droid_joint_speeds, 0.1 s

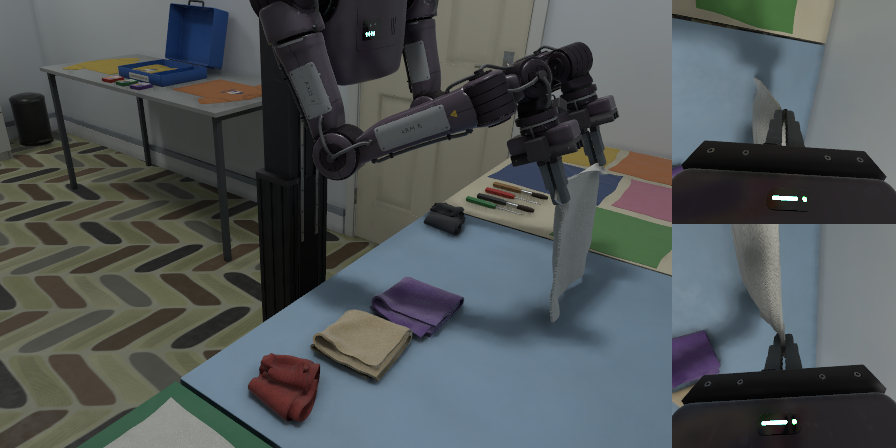R joints 21 -2 -16 100 -42 -96 -32, 571 -69 1052, 46 -1 -89, 89 -2 46, 4. L joints 14 -2 -1 107 -29 -94 119, 571 176 1050, 45 0 -89, 89 0 45, 5. Torso joints 860. Base. Camera 785 -1006 1425, -54 72 -45, 80 61 2

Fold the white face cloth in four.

[0.40, 0.04, -0.04, -0.27, 0.05, 0.10, -0.01, 0.95, 0.35, 0.09, -0.08, -0.23, 0.09, 0.15, 0.01, 0.94, 0.000, 0.000, 0.000, 0.00]
